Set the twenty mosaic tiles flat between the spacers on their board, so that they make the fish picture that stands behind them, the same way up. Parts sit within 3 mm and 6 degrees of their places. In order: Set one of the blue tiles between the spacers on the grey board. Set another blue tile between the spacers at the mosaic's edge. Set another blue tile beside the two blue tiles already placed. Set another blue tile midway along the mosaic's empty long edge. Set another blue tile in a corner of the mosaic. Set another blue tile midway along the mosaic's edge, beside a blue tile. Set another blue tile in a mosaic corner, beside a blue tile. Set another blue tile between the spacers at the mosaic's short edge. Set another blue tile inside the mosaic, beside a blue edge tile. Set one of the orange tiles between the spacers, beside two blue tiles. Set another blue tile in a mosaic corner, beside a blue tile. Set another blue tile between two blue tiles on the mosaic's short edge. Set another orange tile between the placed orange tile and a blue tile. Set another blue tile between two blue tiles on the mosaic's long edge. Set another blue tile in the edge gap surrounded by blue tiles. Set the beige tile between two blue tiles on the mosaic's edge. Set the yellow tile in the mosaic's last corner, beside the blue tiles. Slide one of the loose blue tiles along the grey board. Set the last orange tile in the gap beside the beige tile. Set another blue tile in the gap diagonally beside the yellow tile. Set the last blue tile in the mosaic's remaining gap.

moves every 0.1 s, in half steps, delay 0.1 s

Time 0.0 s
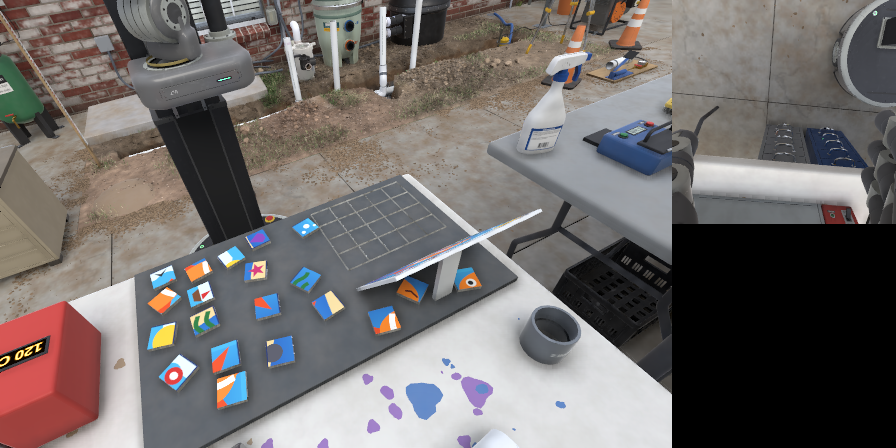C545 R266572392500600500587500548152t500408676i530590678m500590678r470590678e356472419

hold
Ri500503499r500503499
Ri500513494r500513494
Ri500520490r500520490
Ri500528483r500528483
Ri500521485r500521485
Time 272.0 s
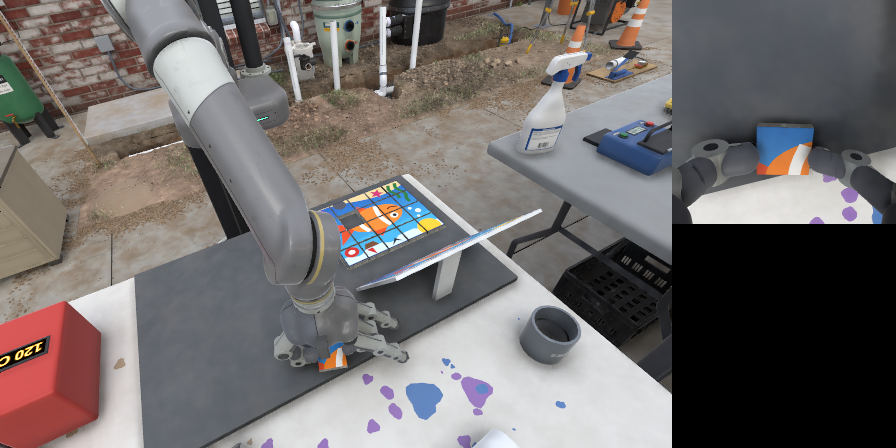C545 R487645316504600501599496515039t500467658i530619662m500530660r470616664e436522384

R488470505i500496503r500499501
R468480513
R449488523
R433486537500498500500
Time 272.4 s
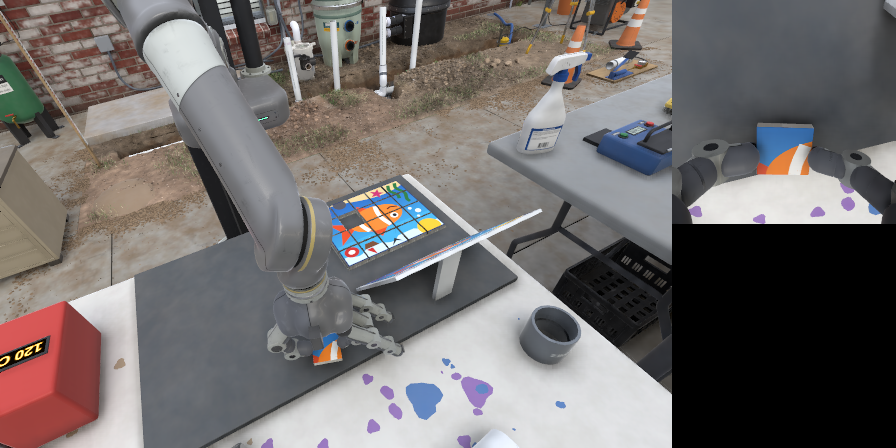C545 R484640318504600500599496515039t500468658i530615665m500530661r470615665e434517386

R431482553500494500500
R438480569502490500500
R455484584502488500500
R477488595502484500500
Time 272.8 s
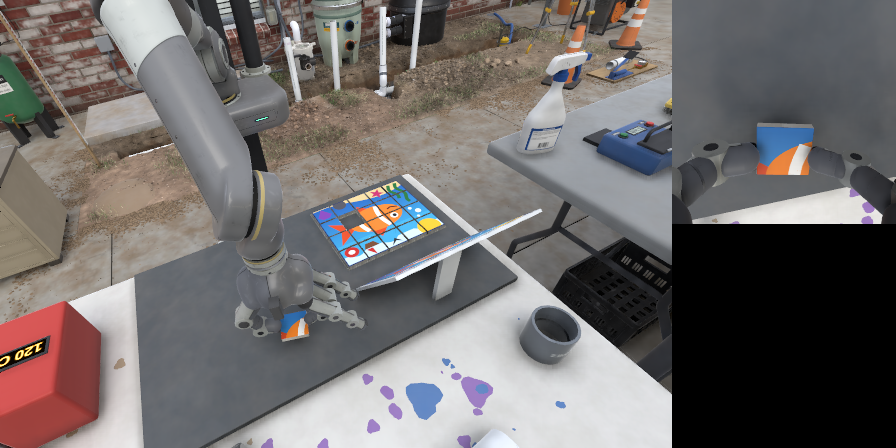C545 R468636331504600500598496520039t500468658i530614665m500530661r470615665e422501395

R500492601501482502500
R522498598501484502500
R538502600502486500500
R551506603502488500500
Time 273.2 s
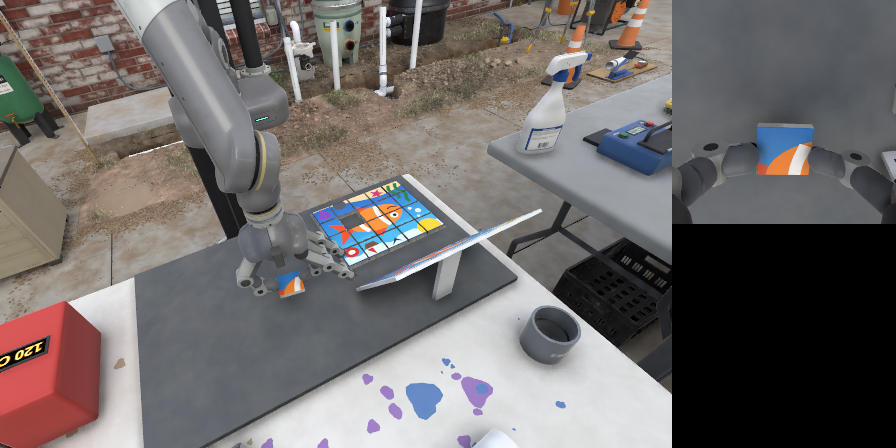C545 R469635351504600501595496531039t500468658i530614665m500530661r470615665e422494402

R559510603502492500500
R564512602500494500500
R564512600500494500500
R564512600502494500500
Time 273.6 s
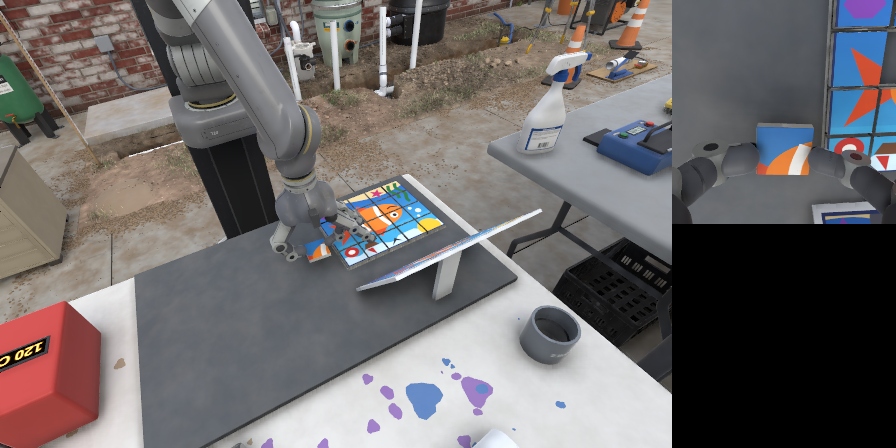C545 R481637374504600501593496538039t500468658i530614665m500530661r470615665e431489410

R560512591502494500500
R551510578500494500500
R540508565500494498500
R533506551
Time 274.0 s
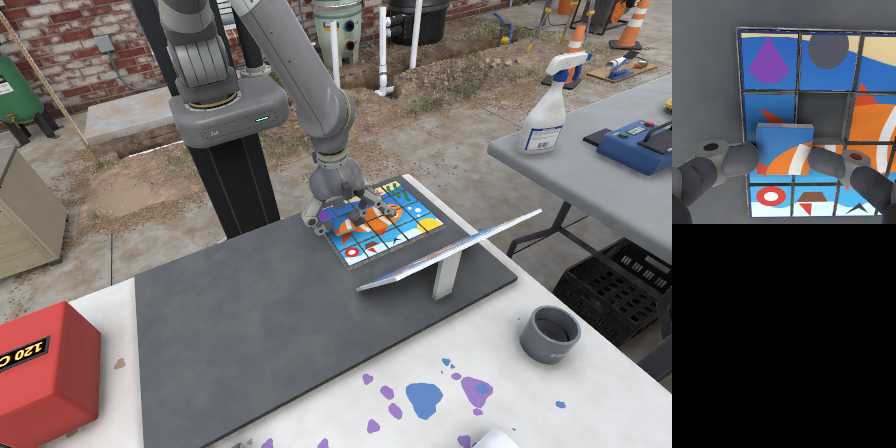C545 R495640396503600501590497542039t500468658i530614665m500530661r470615665e444488417

R521504532502498500500
R509502514502498500500
hold
R499498498
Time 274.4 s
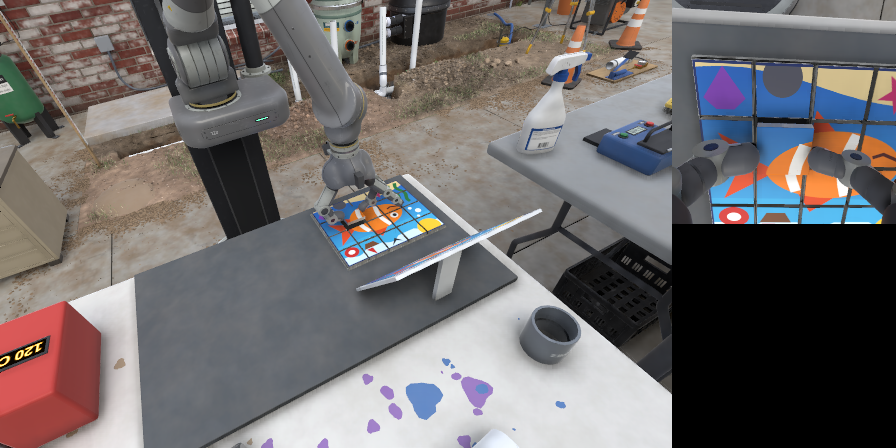C545 R499640402503600502590497544039t500468658i530614665m500530661r470615665e446488418

hold
R498502500
R497506497500500498500
R497508497
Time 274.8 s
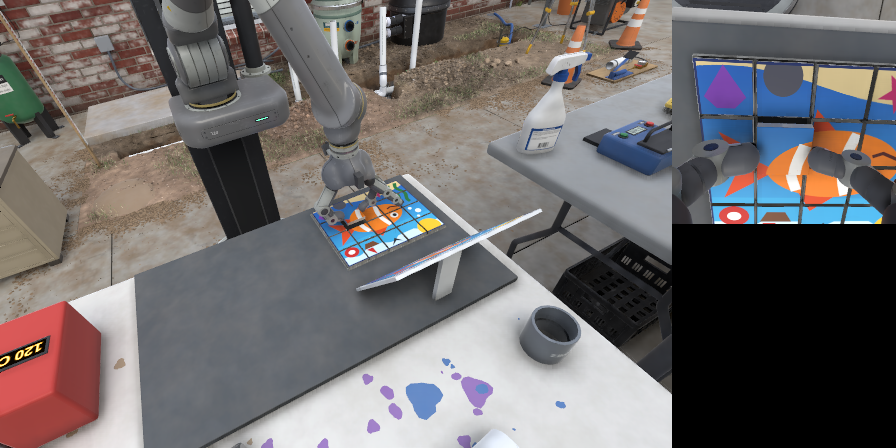C545 R499641402503600502590496544039t500468658i530614665m500530661r470615665e446489417

R498508500
R500508500
R500508500
hold
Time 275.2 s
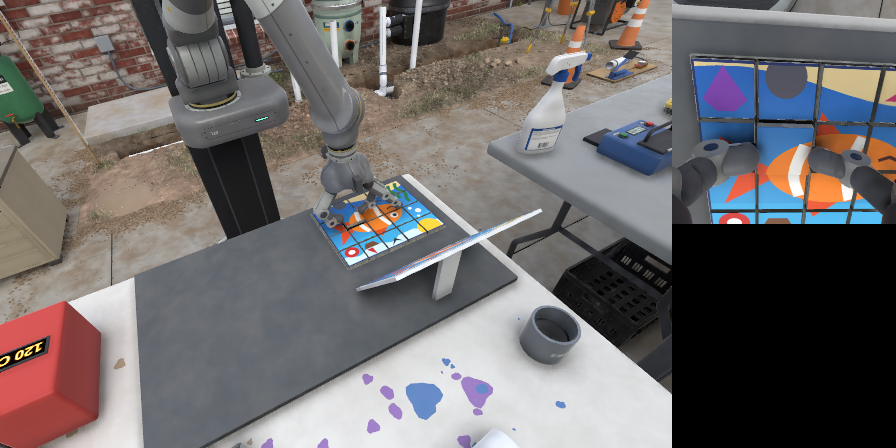C545 R499642401504600502590496544039t500468658i530614665m500530661r470615665e447489417

hold
R500500500
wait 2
Rt500501500m500498500
Rt500499500m500499500
Rt500498500m500502500
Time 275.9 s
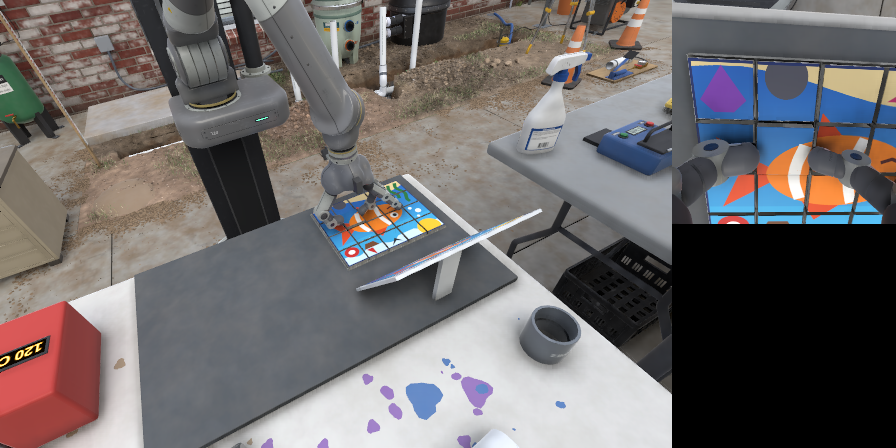C545 R499643401504600502590496544039t500468658i530614665m500530661r470615665e447490416

hold
Ri500503497r500503498
Ri500507495r500506495
Ri500508494r500507494
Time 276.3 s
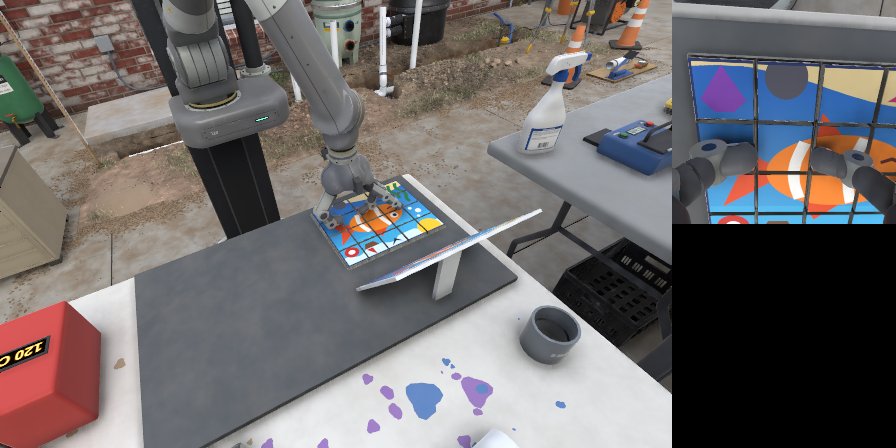C545 R499643401504600502590496544043t500466658i530616664m500532661r470617664e447490416

Ri500506495
Ri500503497m500500499r500505496
Ri500502498
Ri500505496r500505496
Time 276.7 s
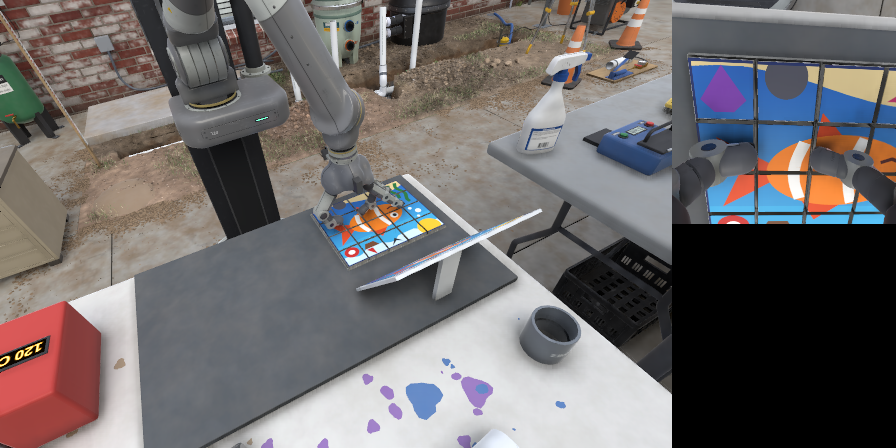C545 R499643401504600502590496544043t500466658i530621661m500532660r470622660e447490416

R500492500t500495503m500508507
R500476500t500491512i500503497m500514517
R495468497t500482517m500513515r500502498
R484468488m500509509
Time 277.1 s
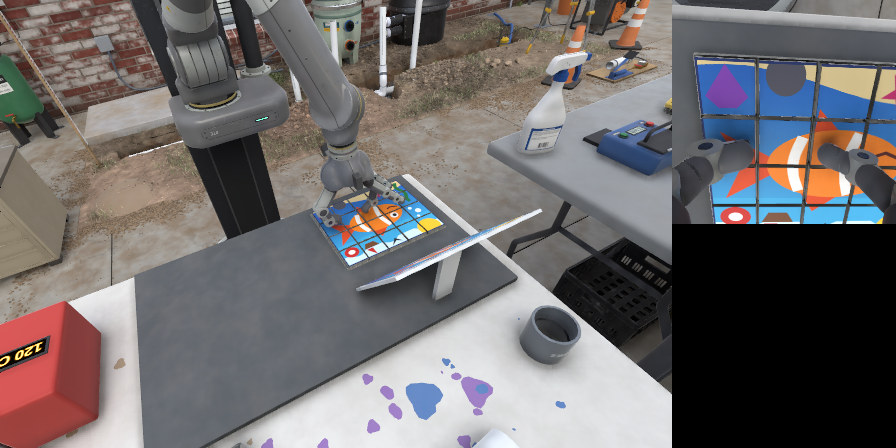C545 R499640401504600502590495544060t500460665i530625657m500543672r470623659e446488418

R469466474m500505503
R454458462500500502500t500496503
R440450450t500500499m500502501
R428448441500500502500t500502499
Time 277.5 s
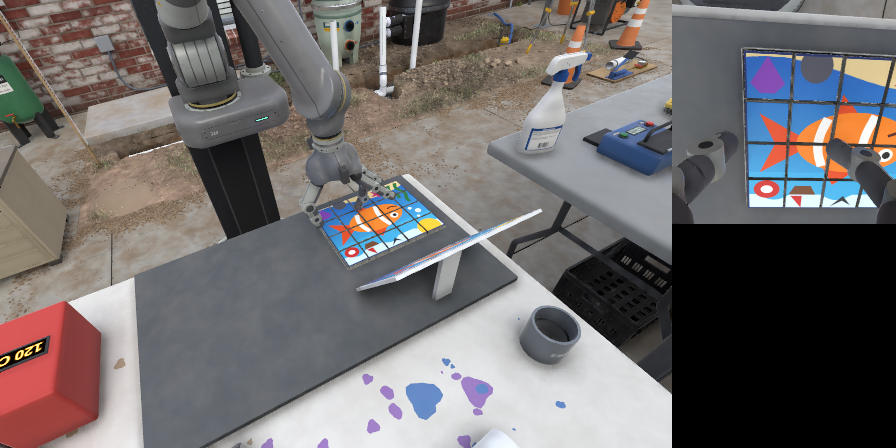C545 R489629393503600501590496544081t500446677i530625657m500550678r470623659e433482421

R421448436
R419450433500500502500
R419452433499500504500
R419456433
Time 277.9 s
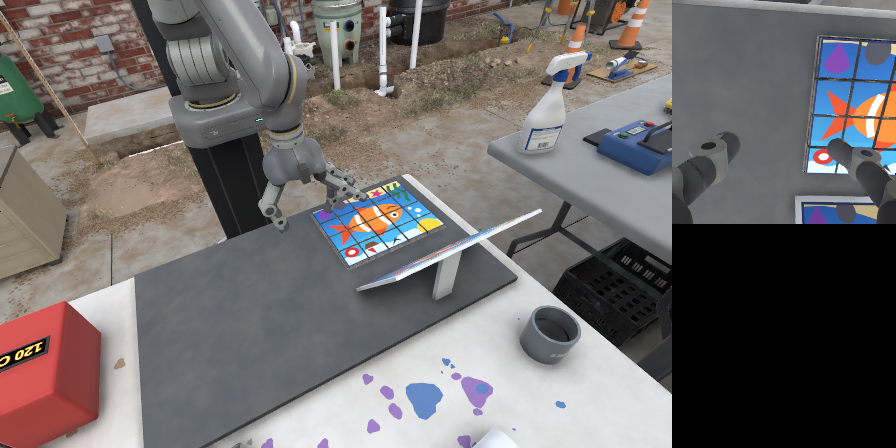C545 R473619380503600501590497544081t500447676i530625657m500551678r470623659e423478425

R418458431
R416462430499500504500
R421468436
R433478445
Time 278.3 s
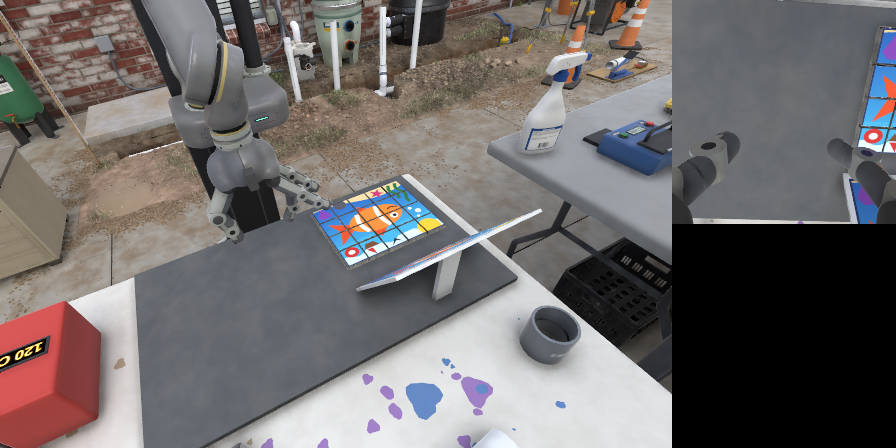C545 R455610365501600500589499545081t500447676i530625657m500551678r470623659e415476428

R449488457
R466498471
R481502483
hold
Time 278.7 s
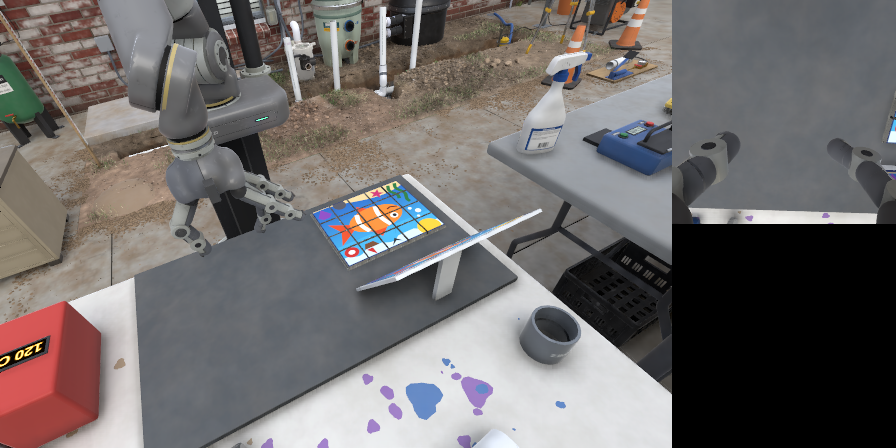C545 R444608356501600501590499545081t500447676i530625657m500551678r470623659e411477426

R498500500
hold
hold
hold
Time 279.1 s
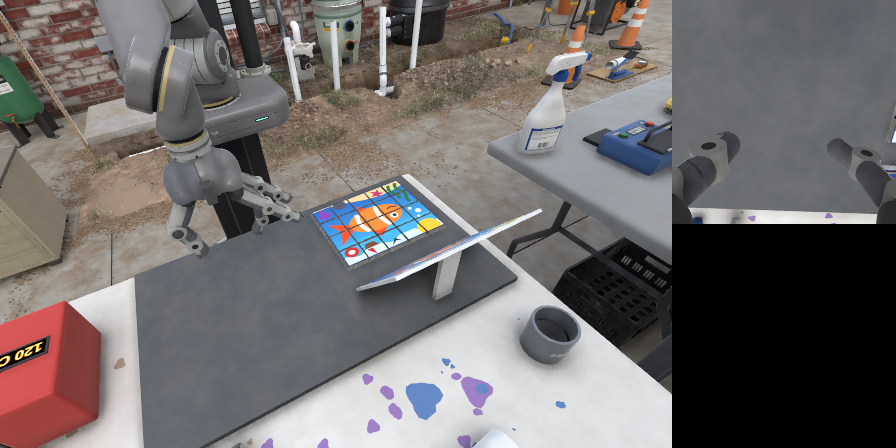C545 R444608356501600500590499544081t500447676i530625657m500551678r470623659e411477425

hold
hold
hold
hold
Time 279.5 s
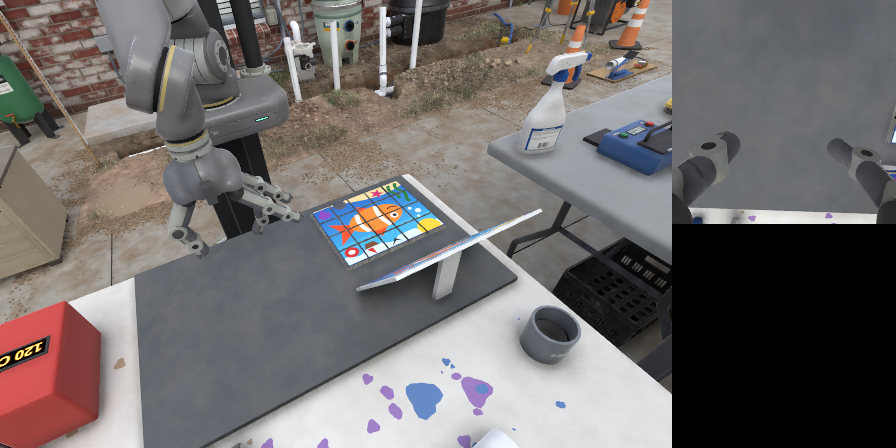C545 R444608356501600500590499544081t500447676i530625657m500551678r470623659e411477425

done
